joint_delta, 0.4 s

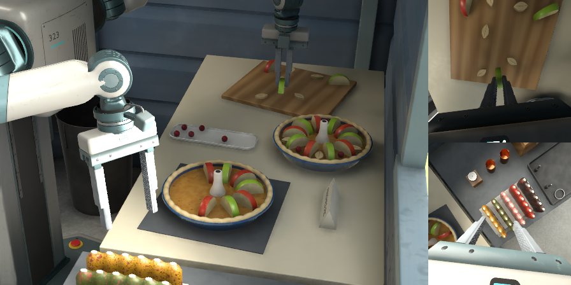R joints 117 65 -102 105 -86 95 -112, 577 -453 219, 15 -9 -99, -50 -87 0, 80. L joints 105 70 -107 108 -87 86 -40, 533 462 83, 0 1 -100, 97 24 0, 15. Torso joints 633. Base. Camera 1140 -1304 958, -37 78 -51, 90 43 1

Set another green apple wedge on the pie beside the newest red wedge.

L499404508583519480831498 B500500500
